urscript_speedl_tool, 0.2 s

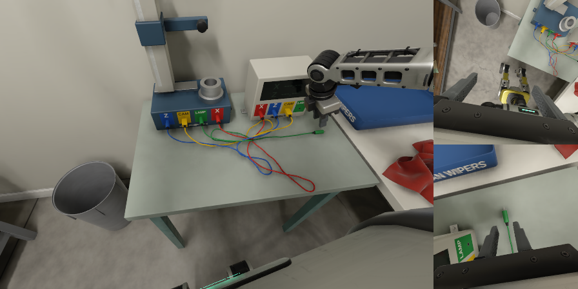R 348 438 450, 37 93 5, 15 0 -99, 30. L -278 -92 168, 0 100 0, 95 0 31, 110. Base. Head -18 52. Camera 514, 0 79 62, 100 0 0

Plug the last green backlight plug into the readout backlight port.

speedl(in_tool([-0.001, 0.000, 0.053, 0.00, 0.00, 0.00]), a=5) # right
rq_move(185) # right
speedl(in_tool([0.000, 0.000, 0.000, 0.00, 0.00, 0.00]), a=5) # left
rq_move(0) # left
set_base([0.000, 0.000, 0.00])
set_head([0.00, 0.00])
